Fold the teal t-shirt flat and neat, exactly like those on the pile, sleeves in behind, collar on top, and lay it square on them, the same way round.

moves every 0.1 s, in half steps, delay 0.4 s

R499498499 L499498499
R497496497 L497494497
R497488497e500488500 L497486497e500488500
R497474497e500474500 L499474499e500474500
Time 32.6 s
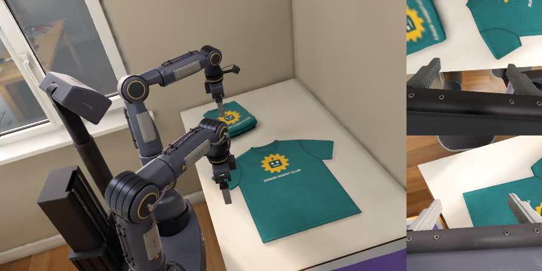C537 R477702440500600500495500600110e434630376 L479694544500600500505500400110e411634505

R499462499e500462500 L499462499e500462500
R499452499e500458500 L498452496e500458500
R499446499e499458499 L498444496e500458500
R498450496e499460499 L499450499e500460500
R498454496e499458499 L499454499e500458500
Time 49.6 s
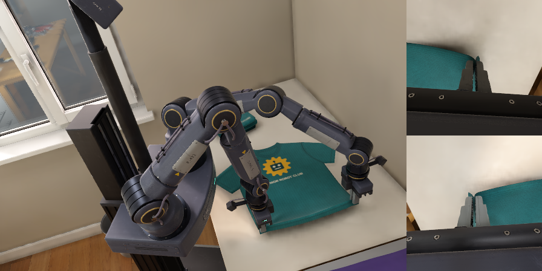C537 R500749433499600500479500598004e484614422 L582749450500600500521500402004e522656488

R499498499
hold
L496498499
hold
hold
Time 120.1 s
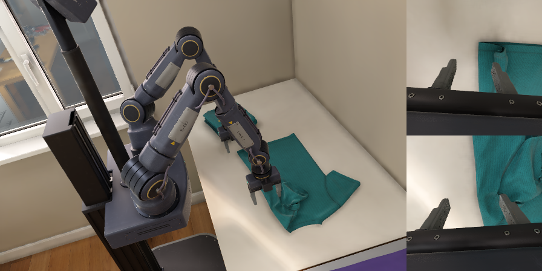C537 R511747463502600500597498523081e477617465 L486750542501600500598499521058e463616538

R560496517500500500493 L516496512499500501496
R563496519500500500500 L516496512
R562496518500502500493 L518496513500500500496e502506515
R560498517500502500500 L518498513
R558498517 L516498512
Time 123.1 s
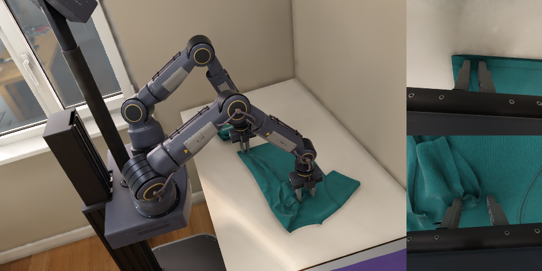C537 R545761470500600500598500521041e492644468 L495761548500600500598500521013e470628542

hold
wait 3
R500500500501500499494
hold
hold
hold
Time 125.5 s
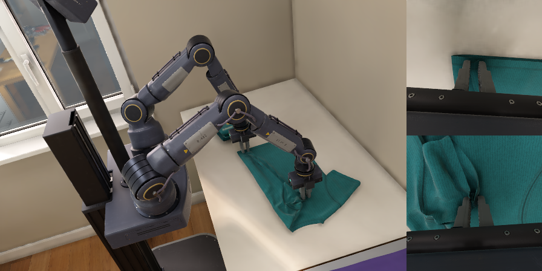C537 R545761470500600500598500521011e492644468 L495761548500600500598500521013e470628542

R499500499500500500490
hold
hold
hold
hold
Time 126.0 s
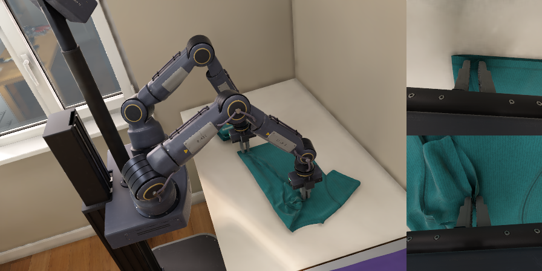C537 R545761470500600500598500521003e492644468 L495761548500600500598500521013e470628542

hold
R496490499
R493478499
R491472498
R490470499
R490468499
R490468499
R490472499
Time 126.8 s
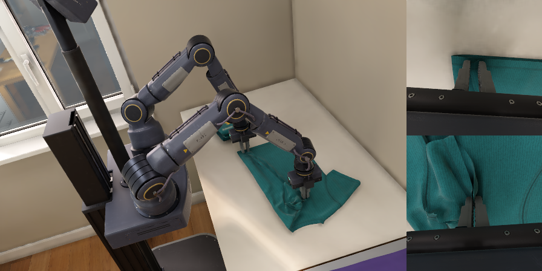C537 R544758470500600500598500521003e491641468 L495761548500600500598500521013e470628542

R490476499
R493484499
hold
hold
hold
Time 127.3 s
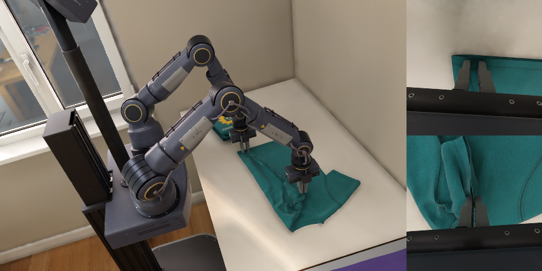C537 R542751470500600500598500521003e488635468 L495761548500600500598500521013e470628542

R494484497
R487470496
R481462497
R479464497
R477464496
R474464496
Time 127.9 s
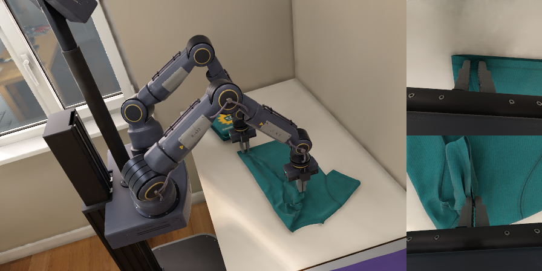C537 R541748470500600500598500521003e486631467 L495761548500600500598500521013e470628542

R471464496
R471466496
R470466495
R468468493
R466472493
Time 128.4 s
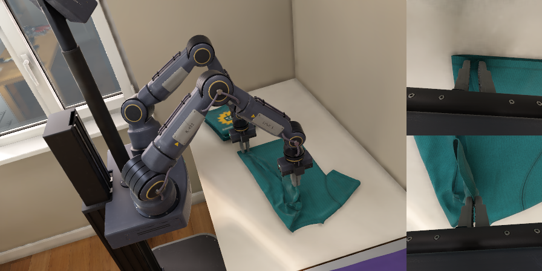C537 R535738469500600500598500521003e480622466 L495761548500600500598500521013e470628542

R463474493
R461474492
R457472491
R456474490
R454478491
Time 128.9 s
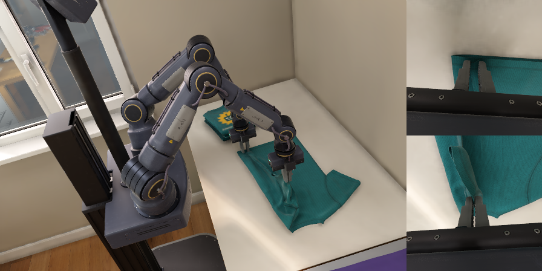C537 R527731467500600500598500522003e473613465 L495761548500600500598500521013e470628542

R453480490
R453484490
R453488490
R451494491
R456498490
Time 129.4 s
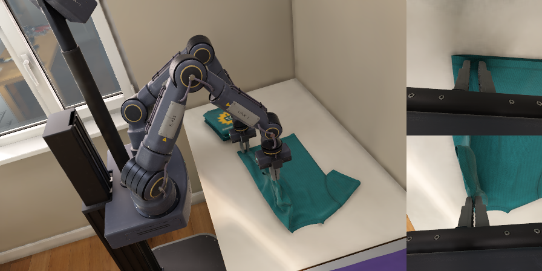C537 R516724465500600500598500521003e464605462 L495761548500600500598500521013e470628542

R456500490
R457502491
R456506492
R459510492
R460512491
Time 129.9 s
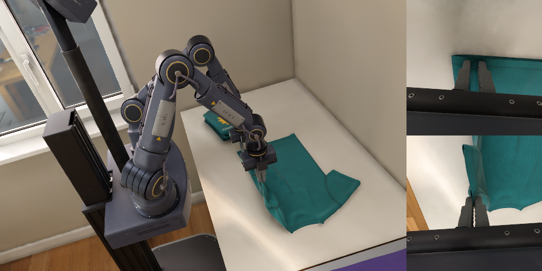C537 R504722462500600500598500521003e457600459 L495761548500600500598500521013e470628542

R461512492
R461514492
R464516492
R467516492
R480510495
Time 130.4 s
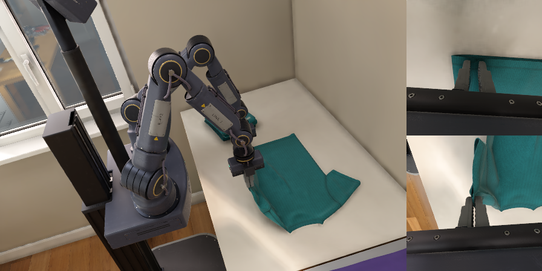C537 R494725460500600500598500521003e454598458 L495761548500600500598500521013e470628542

hold
hold
R499498499
hold
hold
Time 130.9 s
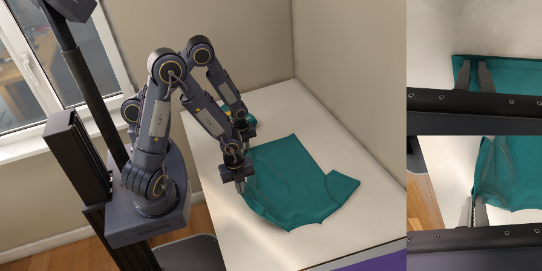C537 R487728459500600500598500521003e455598457 L495761548500600500598500521013e470628542

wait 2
R486492504
R475486507
R483490507
R504500501
R524512497
R535518497
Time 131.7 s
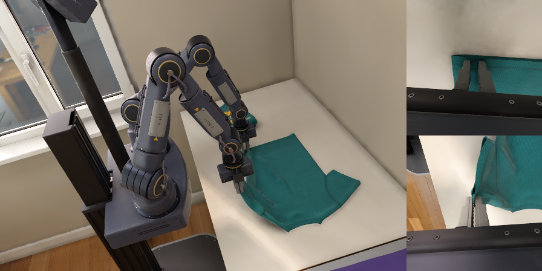C537 R484727459500600500598500521003e452597457 L495761548500600500598500521013e470628542

R542520498
R548518497
R547514499
R547510502
R545508503
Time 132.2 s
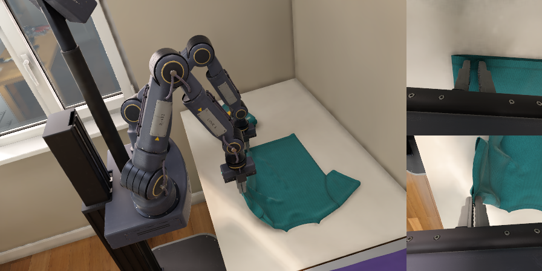C537 R491730459499600499598501521003e458600459 L495761548500600500598500521013e470628542

R544506505
R546504506
R544504508501500499500
R546506509
R544506508
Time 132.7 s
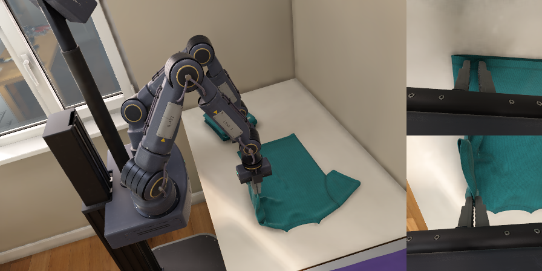C537 R503733460500600500598501521003e466606460 L495761548500600500598500521013e470628542

R546510506
R543514506
R541518508
R541520508
R539522508
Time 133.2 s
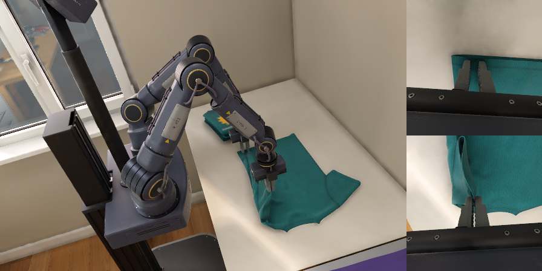C537 R516735462500600500598500521003e472611462 L495761548500600500598500521013e470628542

R537524507
R536524508
R534524507
R534524507
R532526507
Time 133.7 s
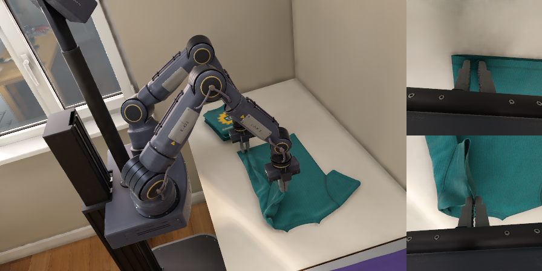C537 R527741464500600500598500521003e479620464 L495761548500600500598500521013e470628542

R529526507
R527526506
R527524506
R526526504
R523526504
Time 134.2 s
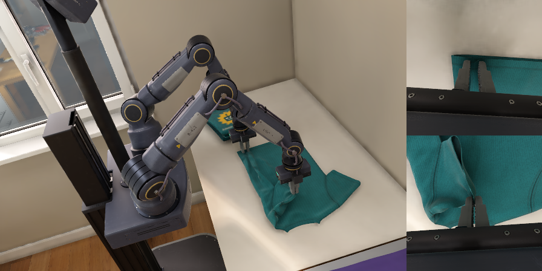C537 R536748466500600500598500522003e486629465 L495761548500600500598500521013e470628542

R520524505
R511514502
hold
hold
hold
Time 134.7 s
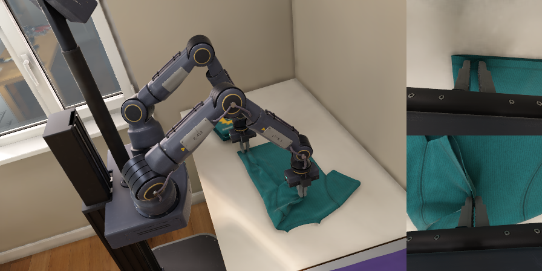C537 R543755468500600500598500521003e490638466 L495761548500600500598500521013e470628542

R500498500
hold
R499504499
R499512499
R500518500
R500516500
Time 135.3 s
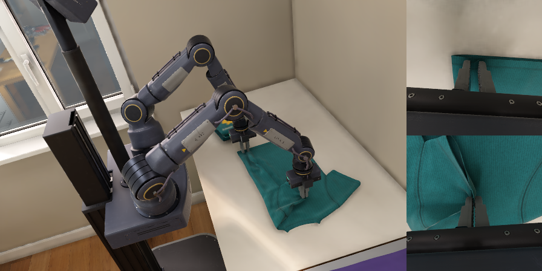C537 R543756468500600500598500521003e491639466 L495761548500600500598500521013e470628542

R499510499
R497504500
hold
hold
R499498499500500500517
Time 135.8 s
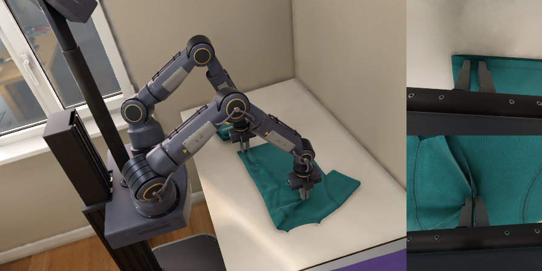C537 R544759468500600500598500521003e492642466 L495761548500600500598500521013e470628542

hold
hold
hold
hold
hold
R506500503 L499492499
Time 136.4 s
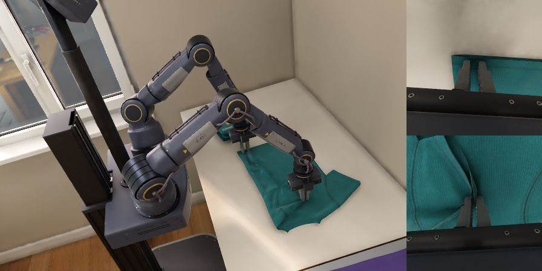C537 R544760468500600500598500521020e492642466 L495761548500600500598500521013e470628542

R514500505500500500505 L499484499
R522498506 L499476499
R523496504500500500507 L497474500500500500504
R524496506 L497470500
R526496507500500500506 L497470500500500500508
R524494506 L500472500
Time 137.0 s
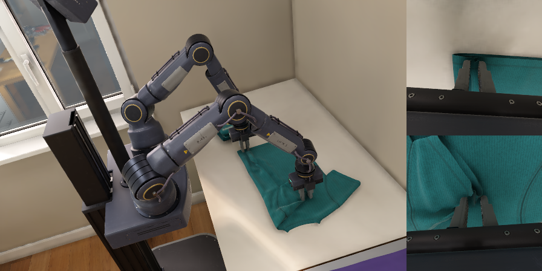C537 R546760469500600500598500521020e493644466 L495758548500600500598500521013e469626542

R521492503 L500474500
R520488502 L503478500
R518486500 L507480501500500500503
R516482501 L511482502
R514480499 L517482505
